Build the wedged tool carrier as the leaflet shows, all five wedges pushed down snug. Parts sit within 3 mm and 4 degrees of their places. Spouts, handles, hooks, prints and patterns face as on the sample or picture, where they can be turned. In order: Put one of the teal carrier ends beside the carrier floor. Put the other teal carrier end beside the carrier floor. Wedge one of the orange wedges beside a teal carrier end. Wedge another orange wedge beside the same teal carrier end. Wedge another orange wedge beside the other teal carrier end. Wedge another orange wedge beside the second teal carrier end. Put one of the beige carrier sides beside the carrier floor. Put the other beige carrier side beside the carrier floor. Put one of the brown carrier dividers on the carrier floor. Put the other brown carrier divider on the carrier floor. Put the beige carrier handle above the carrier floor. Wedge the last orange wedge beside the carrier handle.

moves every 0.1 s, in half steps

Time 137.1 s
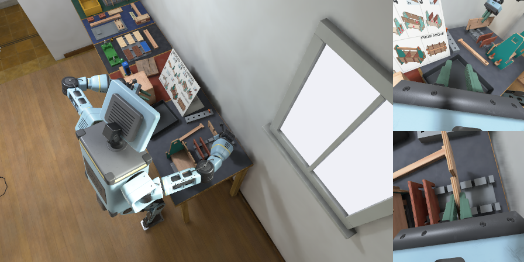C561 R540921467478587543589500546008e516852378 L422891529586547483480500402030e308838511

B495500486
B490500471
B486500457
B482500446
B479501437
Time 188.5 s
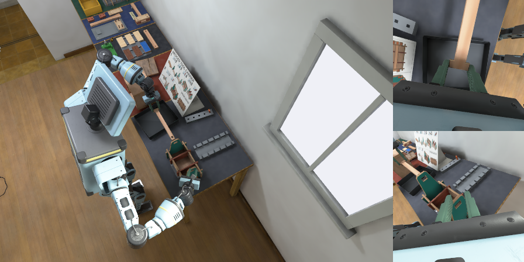C561 R500885392516548586598500481027e435842293 L433903512518594470413501450041e357826558

hold
hold
L504498495
L507496491
hold
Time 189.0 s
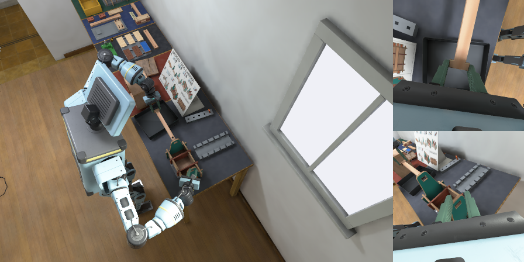C561 R499885392516548586598500481027e435842293 L434903511518594470413501450041e359826558

hold
L500500500
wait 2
L501500496
L505500491
L506500489
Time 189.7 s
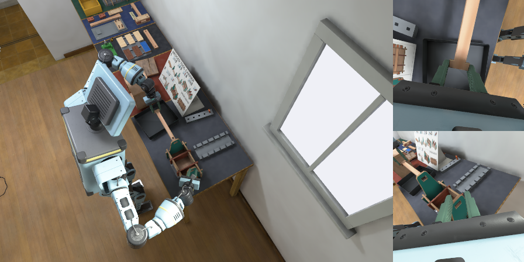C561 R499885392516548586598500481027e435842293 L434903510518594470413501450041e360825558

L506500489
L505500491
L505498491
L505498491
hold
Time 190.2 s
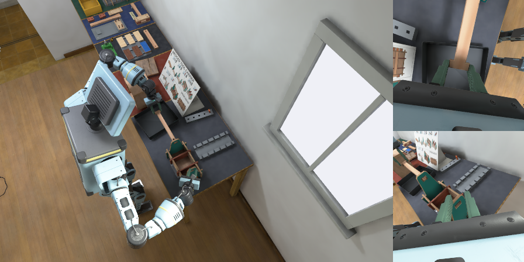C561 R499885392516548586598500481027e435842293 L436903507518594470413501450041e362825557

L501500498
hold
hold
L510500480
L524500460
L533500445e554486476
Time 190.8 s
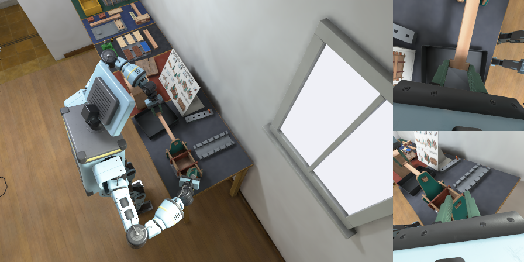C561 R499885392517548586598500481027e435842293 L438903503518594470413500450041e367825555

L537498437
L536498434
L536500434
L538500436
L539500434
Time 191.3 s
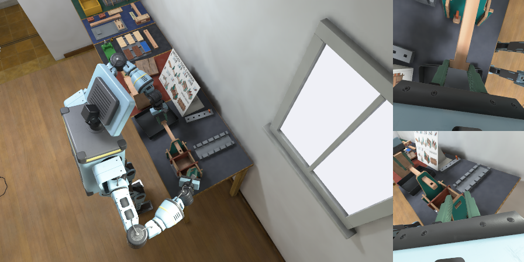C561 R499885392517548586598500481027e435842293 L449903485517594470413500450041e384823546

L538500436e555492456
L538498436
L538498436
L534500437
L527500450
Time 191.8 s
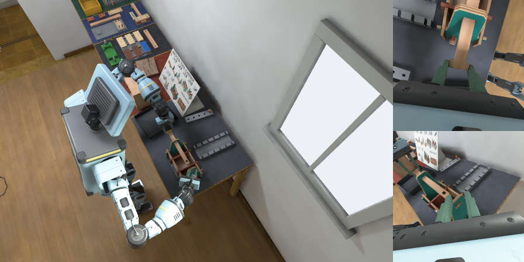C561 R499885392516548586598500481027e435842293 L459903467517594470413500450041e398822533

L520498465
L511498483
hold
hold
L504500495498500499500
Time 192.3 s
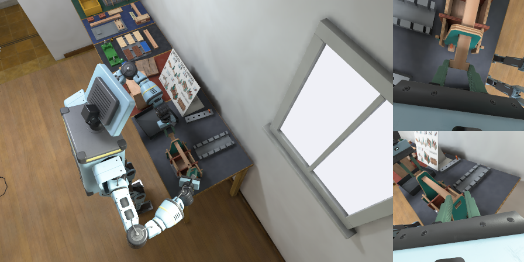C561 R499885392516548586598500481027e435842293 L462903463517594470413500450041e402823529

L507500491
L506500492498500499500
hold
hold
hold
L501498498
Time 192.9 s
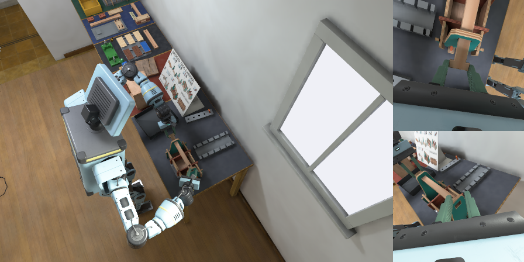C561 R499885392516548586598500481027e435842293 L463903461518594470413500450041e403823529

L502498494
L505498491
L506498489
L504498488
L506500489
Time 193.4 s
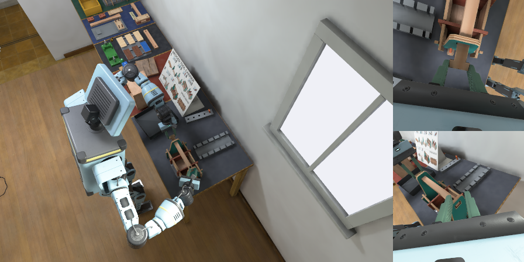C561 R499885392516548586598500481027e435842293 L464903459518594470413500450041e404823527

L506500489
L506500489
L506498489
L506498489
L506500489
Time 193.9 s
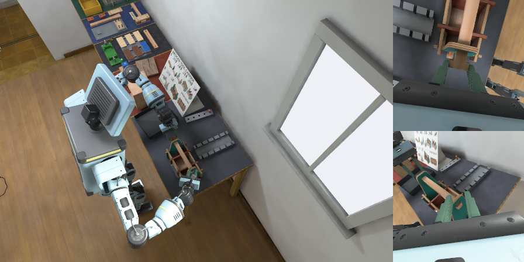C561 R499885392516548586598500481027e435842293 L465903456518594470413500450041e406824524

L506500489
L506498489
L506498489
L506500489
L506500492
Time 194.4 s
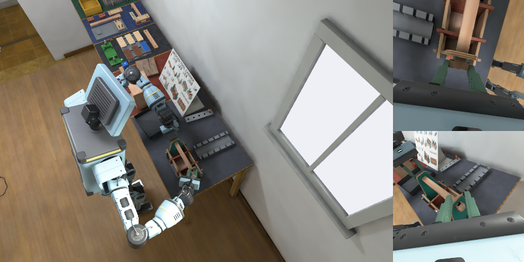C561 R499885392516548586598500481027e435842293 L467903453518594470413500450041e407824522

L504498495
hold
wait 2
L501500498
L502500497
L501500496
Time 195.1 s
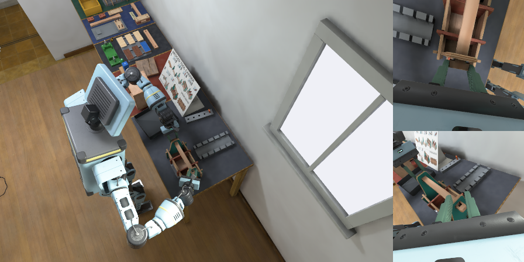C561 R499885392516548586598500481027e435842293 L467903453518594470413500450041e408825521

hold
L500500500
hold
L500500500500500500515
hold
L499496502
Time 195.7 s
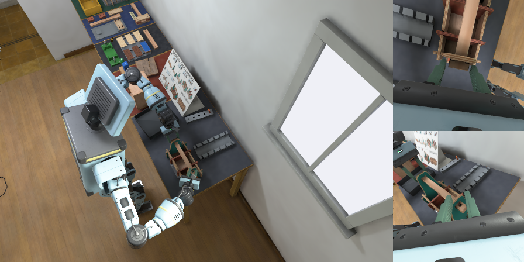C561 R499885392516548586598500481027e435842293 L468903452518594470413501450056e408825521

L495476506e492478504
L492454514
L480450535495494496500
L466458560489488494500
L457474578485482490500
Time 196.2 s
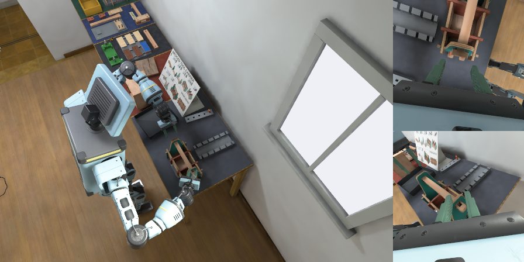C561 R500885392516548586598500481027e435842293 L463893460522592467415501447056e400818530

L451490586481480488500
L449496587480478487500
L449496587481478485500e386510581
L448498589482478484500e383520568
L450498590482478484500e373528561
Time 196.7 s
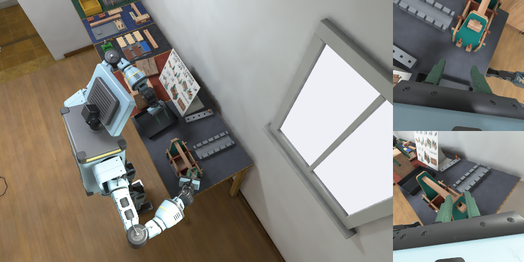C561 R499885392516548586598500481027e435842293 L449891484542581458428501430056e370820553

L450498590484478485500
L451494591485478483500
L450498593485478483500
L450496593486478482500
L450494593488478480500
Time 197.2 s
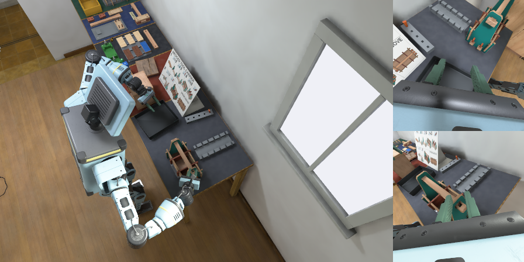C561 R499885392516548586598500481027e435842293 L435890509563566459445501417056e333833562

L450496593488478480500
L451496591488478480500
L455496587489480481500
L466496570494484485500
L476498547496488489500
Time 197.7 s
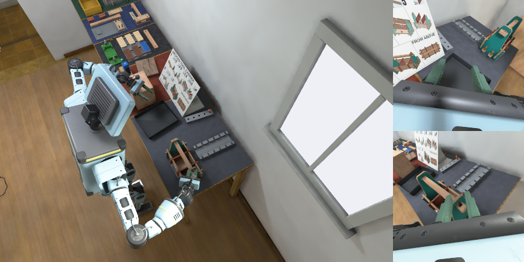C561 R499885392516548586598500481027e435842293 L422889533581549467462500408056e303844555

L489498524
L497500508
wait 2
L500500500
hold
B501500502
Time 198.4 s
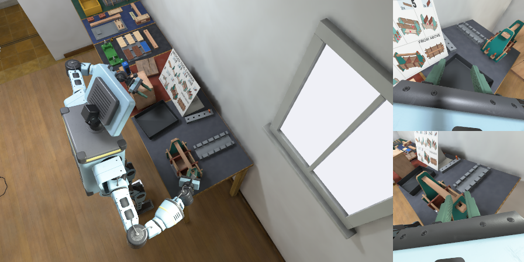C561 R499885392516548586598500481027e435842293 L421889536582547468464500407056e301845553

B503499512
B505498526
B508498540
B511497552
B513497562
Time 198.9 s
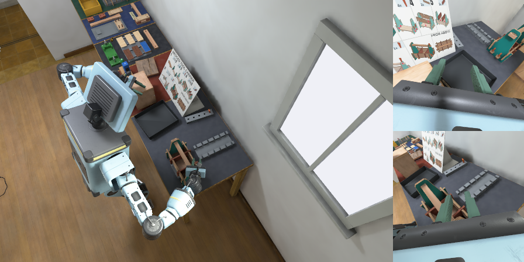C561 R506885413504548588600500495027e453842303 L408889544586547480477500403056e289845546

B515496568
B516496572
B515496572
B514497569
B513497562
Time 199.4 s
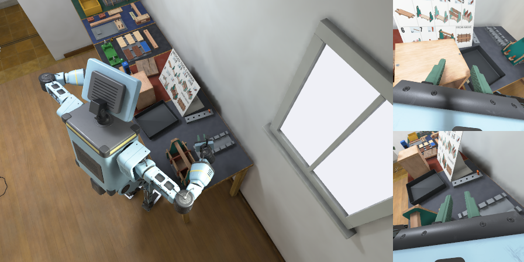C561 R511885454481548586598500522027e489842334 L382889555588547504504500400056e266845525

B512497554
B509498543
B506498531
B503499517
hold
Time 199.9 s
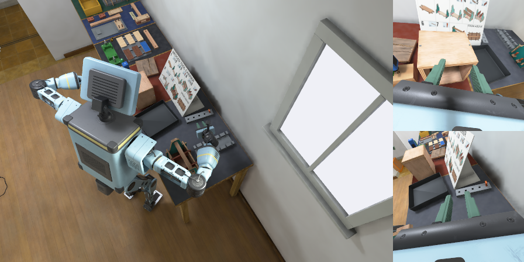C561 R509885473470548583594500534027e504842355 L369889557587547515517500401056e256845511

hold
hold
hold
hold
R507514519497500499503
R514530540
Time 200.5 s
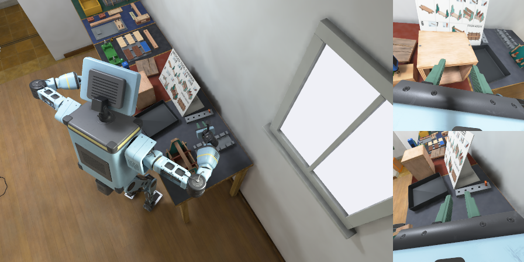C561 R510886474471548582594500533028e505842356 L369888557587547514516500401056e256845511

R521546558496500500500
R527554569493500498500
R527558573492500497500
R527558575494502496500
R527560575492502497500
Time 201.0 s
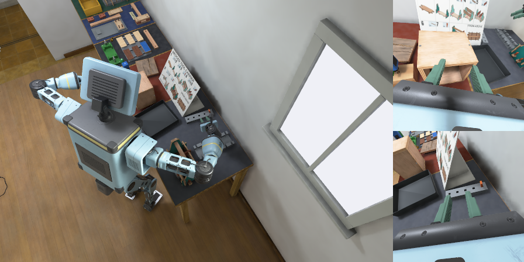C561 R516901493472553580594500534030e515847377 L369889557587547514516500401056e256845511

R527560575493502498500
R529560574493502498500
R529558573492502497500e506524592
R529556574494502496500e499526595
R529556574494502496500e491532598
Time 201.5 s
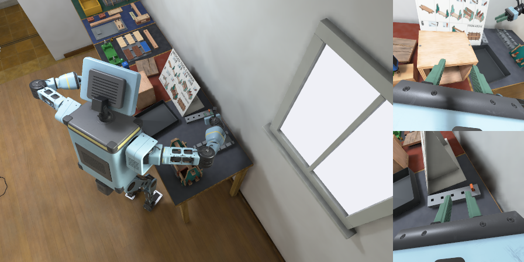C561 R524917513473559576594500533030e517855403 L369888557587547514516500401056e256845511

R526556571493500498500e484536595
R524552566495500498500
R519540548495502498500
R514524531
R508512514
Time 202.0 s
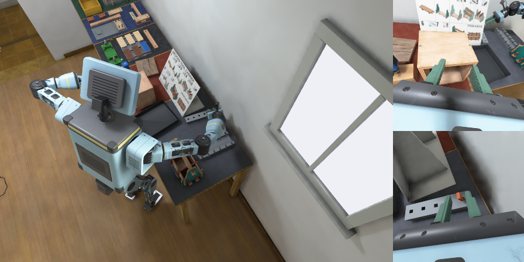C561 R530929528474563573594501533030e512864424 L369888557587547514516500401056e256845511

hold
R500500500499500498500
hold
hold
R498520507
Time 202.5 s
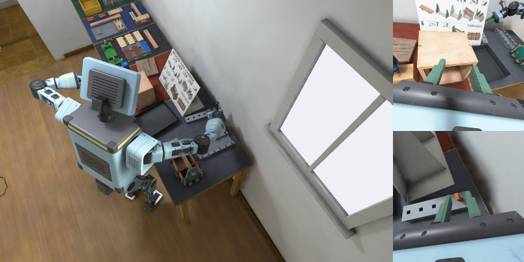C561 R530930529475564573595500533030e512864425 L369889557587547514516500401056e256845511

R497538514
R493544516
R497534514
R498520507
hold
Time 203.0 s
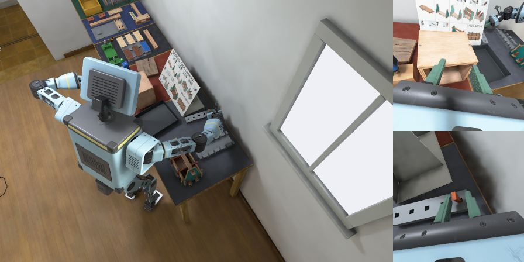C561 R529939532475564573594500533030e507871432 L369889557587547514516500401056e256845511

hold
R500500500500500500470
hold
hold
hold
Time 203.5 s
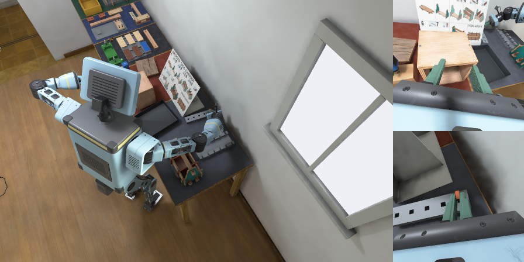C561 R529938532475564573594500533008e507871432 L369889557587547514516500401056e256845511

hold
hold
R500480500
R500458500
R502442499
R501440497
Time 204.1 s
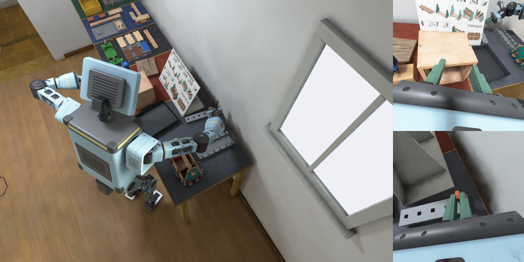C561 R529929532475564573595500533008e510866429 L369889557587547514516500401056e256845511

R499448498
R500464500
R500482500
hold
hold
R500500500
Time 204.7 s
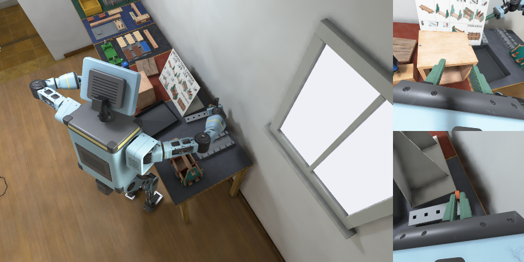C561 R529922532475564573595500533008e512860426 L369889557587547514516500401056e256845511

hold
B498498498
B495493494
B491488490
B488484487
B485480484
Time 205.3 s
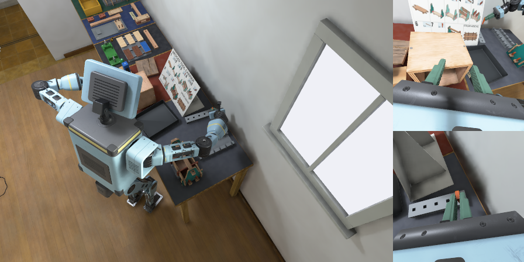C561 R534922523477564573595500530008e514860417 L374889552587547512514500401056e261845509

B482476480
B479473477
B476470475
B475467473
B473465472
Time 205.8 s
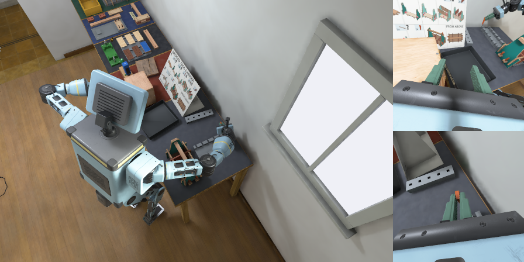C561 R548922490483564575598500521008e520860386 L392889533588547504505500400056e275845501

B472465471
B472464470
B472464469
B472465470
B473466472
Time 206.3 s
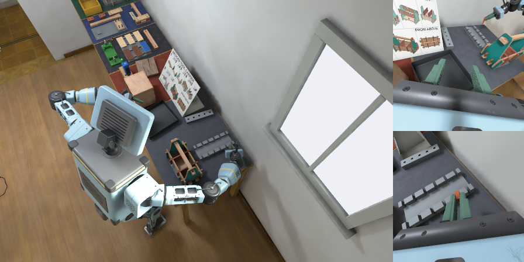C561 R563922446492564577599500510008e522860347 L413889507588547494493500400056e293845488

B475467473
B477470475
B479473477
B482476480
B485480483
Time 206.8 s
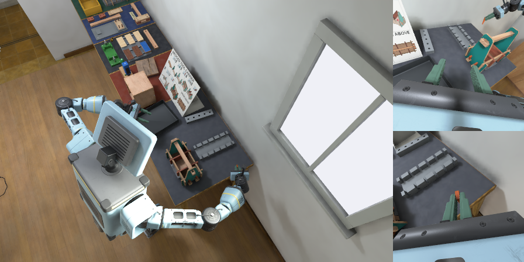C561 R571922410499564577600500501008e521860315 L427888484587547486484500401056e306845477

B488484487
B491488490
B494493494
hold
hold
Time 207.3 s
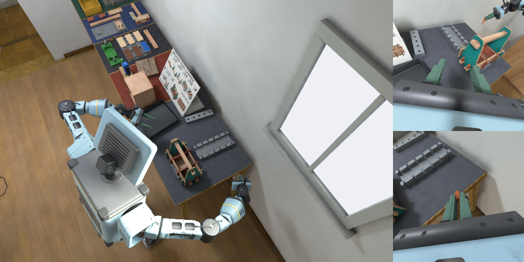C561 R572922397502563577600500498008e520860303 L431888476587547483481500402056e310845472

hold
hold
hold
hold
hold
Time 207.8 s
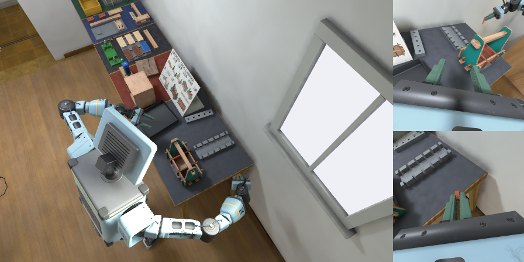C561 R572922397502564577600500498008e520860304 L431889476587547483481500402056e310845473

R496498501
R475486499500494500500
R449472497501488499500
R424460496503484500500
R407452495503480500500
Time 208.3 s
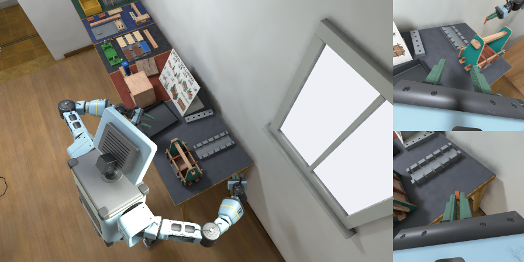C561 R562917397496563578600500505008e520856296 L431889476587547483481500402056e310845473

R401448495503478500500
R398448494503476503500
R398448494503476503500
R400446496501478501500
R400446496503478500500e494470473
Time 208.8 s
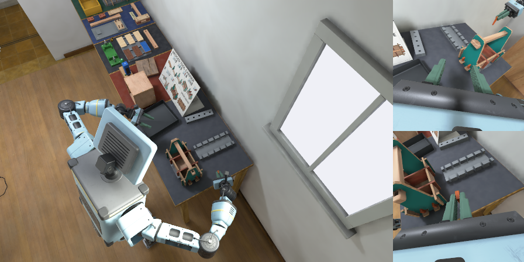C561 R535903395480561577597500525008e518848284 L431889476587547483481500402056e310845473

R398448494504476502500e494472476
R400448493503478503500
R401448495501478501500
R402452496501478501500
R411462497503480503500
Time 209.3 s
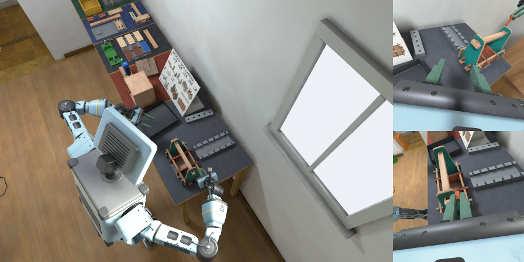C561 R508889394464559572590500544008e517842278 L431888476587547483481500402056e310845472

R440490502501486501500
R471516510
R490520509
hold
hold
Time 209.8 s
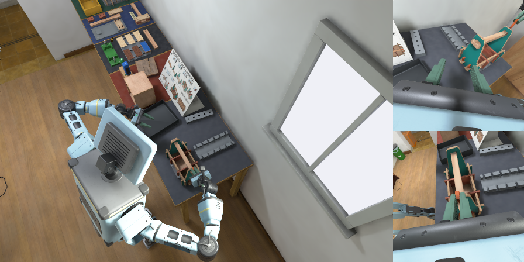C561 R499889395459558570587500550008e518842280 L431889477587547483481500402056e310845473

hold
R500502500
R500508503501500501500
R498510504
R499510501
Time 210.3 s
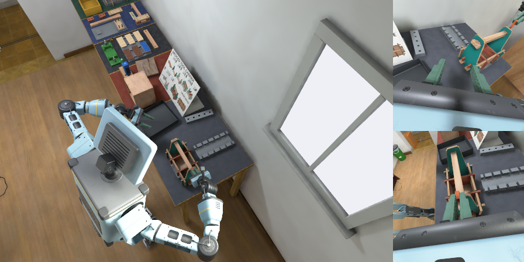C561 R499891395459558571587501550008e518843281 L431889476587547483481500402056e310845473

R500510500
R500512500499500499500
R500512500497500497500
R500514500496500498500
R499516501495500497500
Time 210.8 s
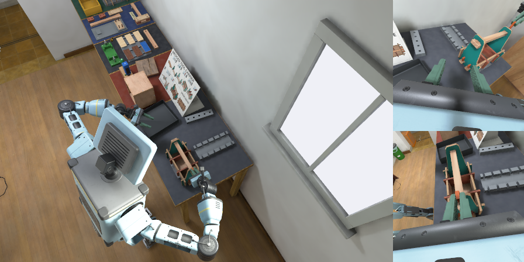C561 R499892396460558571587500550008e518844281 L431889476587547483481500402056e310845473

R500518500493500498500
R500520500493500498500
R500522500
R500524500495500497500
R500524500
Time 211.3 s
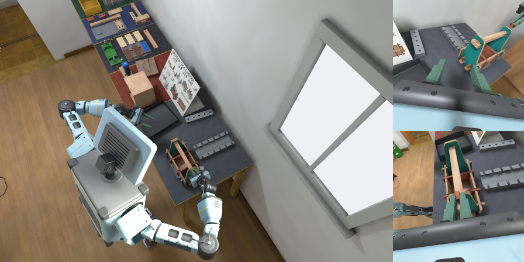C561 R498895396461561569587500550008e518844283 L431889476587547483481500402056e310845473

R500524500
R500522500
hold
hold
hold
R500514497499500501500
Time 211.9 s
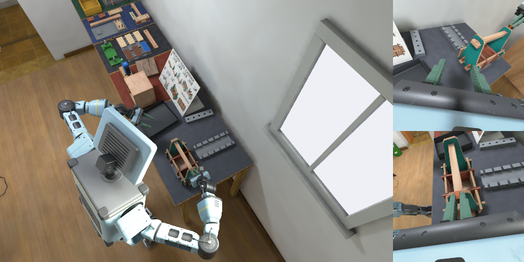C561 R498896396461561569587500550008e518844283 L431889476587547483481500402056e310845473

R500516497500500503500
R500518497501500501500
R499518499
R500516500499498501500
hold
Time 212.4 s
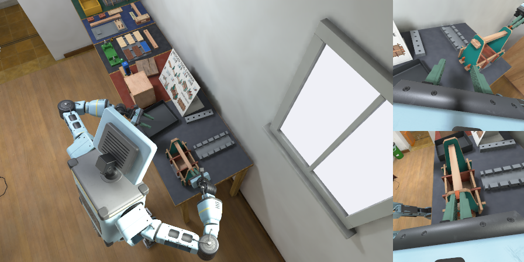C561 R498898396459558570587500550008e518846282 L431889476587547483481500402056e310845473

R499512499497500500500
hold
hold
R500506500
R500502500500500500522
hold
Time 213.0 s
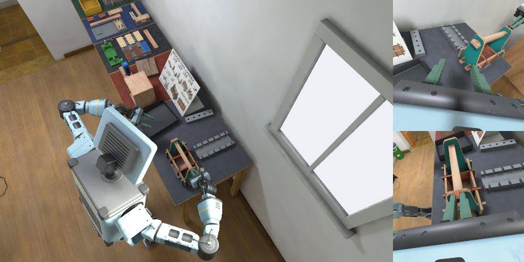C561 R498898396459558571587500550012e518846282 L431889476587547483481500402056e310845473

R500500500
hold
R500496497
R506482489e496486490
R513462478
